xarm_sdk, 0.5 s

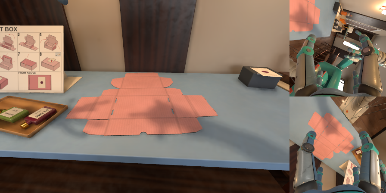R 484 9 1253, 0 0 -100, 0 100 0, 126, tips 0 -73 123, 72 0 123, 0 72 123, -72 0 123. L 478 174 1228, 2 -95 -31, 89 -12 43, 126, tips 0 73 123, 73 0 123, 0 -73 123, -73 0 123. Base. Head 2 31. Camera 166 3 1127, 85 2 -52, 3 -100 0
right.set_servo_cartesian([483.6, 9.0, 1252.6, -180.0, 0.1, 180.0])
right.set_gripper_position(850)
right.move_thumb(0.0, -72.6, 123.2)
right.move_index(72.4, 0.0, 123.3)
right.move_middle(0.0, 72.4, 123.3)
right.move_ring(-72.4, 0.0, 123.3)
left.set_servo_cartesian([478.1, 174.2, 1227.8, 125.7, 57.9, 32.7])
left.set_gripper_position(850)
left.move_thumb(0.0, 72.7, 123.1)
left.move_index(72.8, 0.0, 123.1)
left.move_middle(0.0, -72.8, 123.1)
left.move_ring(-72.8, 0.0, 123.1)
base.move(0.0, 0.0, 0.0)
head.move(1.5, 31.5)

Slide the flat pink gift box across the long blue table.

right.set_servo_cartesian([483.4, 8.7, 1252.7, -180.0, 0.1, 180.0])
right.move_middle(0.0, 72.3, 123.3)
left.set_servo_cartesian([574.5, 130.3, 1213.9, -77.0, 52.9, -144.0])
base.move(0.1, 0.0, 0.0)
head.move(1.7, 31.4)
